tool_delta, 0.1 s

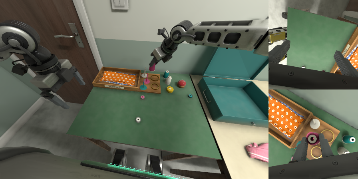R 113 299 451, -28 88 39, 81 0 59, 29. L -244 288 224, 10 99 -1, 14 0 99, 110. Base. Head 9 50. Camera 1239, 0 76 65, 100 0 0

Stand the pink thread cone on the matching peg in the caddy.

R503479514501500498495 B500500500
